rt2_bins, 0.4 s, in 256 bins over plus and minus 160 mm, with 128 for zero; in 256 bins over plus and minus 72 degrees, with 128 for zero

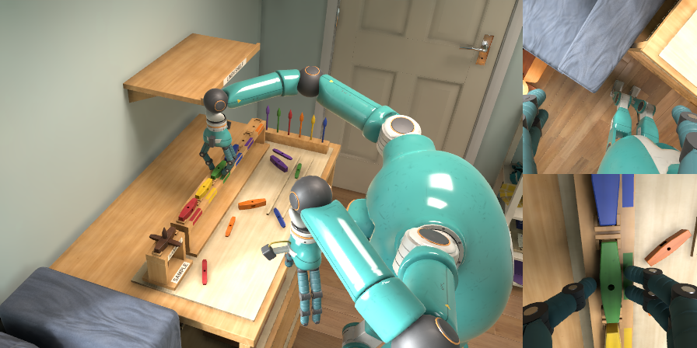R 573 -296 141, -3 0 -100, -97 23 3, 29, tips 0 -23 145, 12 23 147, -12 23 146. L 301 300 292, 0 0 -100, 34 -94 0, 126, tips 0 75 145, 12 -74 147, -12 -74 147. Base. Camera 334 991 1063, 6 -81 -59, -99 -11 4

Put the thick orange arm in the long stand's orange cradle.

0 128 128 134 128 128 128 192 128 128 128 128 128 128 128 128 128 128 128 128 128 128 128 0 128 128 128 128 128 128 128 128 128 128 128 128
